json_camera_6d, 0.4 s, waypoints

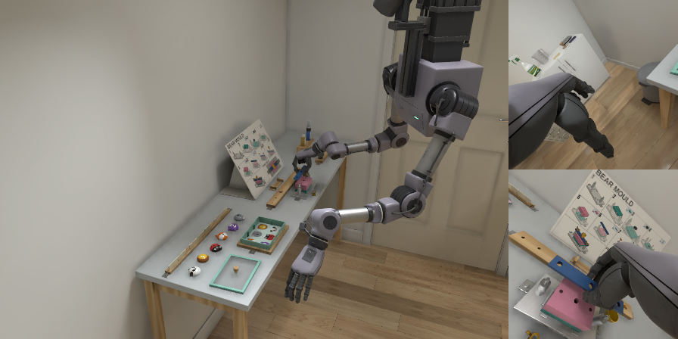R 227 10 2166, -13 87 47, -92 -28 28, 19, tips 14 25 124, 22 59 125, 5 59 125, -12 43 55, -28 40 51. L 146 368 1386, 0 90 43, 65 -33 69, 96, tips 15 12 123, 26 -105 124, 5 -106 125, -16 -106 122, -40 -102 103. Base. Camera 1048, -2 -90 -43
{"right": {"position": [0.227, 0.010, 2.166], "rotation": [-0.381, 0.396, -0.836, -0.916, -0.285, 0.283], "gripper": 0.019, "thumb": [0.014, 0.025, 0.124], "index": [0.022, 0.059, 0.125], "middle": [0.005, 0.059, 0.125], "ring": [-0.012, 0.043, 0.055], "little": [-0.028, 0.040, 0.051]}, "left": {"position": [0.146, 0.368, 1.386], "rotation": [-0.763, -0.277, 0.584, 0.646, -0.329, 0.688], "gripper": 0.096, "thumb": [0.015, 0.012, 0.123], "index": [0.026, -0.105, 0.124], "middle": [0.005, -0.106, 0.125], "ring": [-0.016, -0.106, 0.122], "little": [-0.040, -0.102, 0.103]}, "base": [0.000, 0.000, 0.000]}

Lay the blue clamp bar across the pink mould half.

{"right": {"position": [0.243, 0.027, 2.166], "rotation": [-0.372, 0.396, -0.840, -0.928, -0.172, 0.330], "gripper": 0.004, "thumb": [0.017, 0.041, 0.120], "index": [0.021, 0.050, 0.122], "middle": [0.005, 0.051, 0.121], "ring": [-0.012, 0.042, 0.056], "little": [-0.027, 0.039, 0.052]}, "left": {"position": [0.146, 0.367, 1.386], "rotation": [-0.763, -0.277, 0.584, 0.646, -0.329, 0.689], "gripper": 0.096, "thumb": [0.015, 0.012, 0.123], "index": [0.026, -0.105, 0.124], "middle": [0.005, -0.106, 0.125], "ring": [-0.016, -0.106, 0.122], "little": [-0.040, -0.102, 0.103]}, "base": [0.000, 0.000, 0.000]}
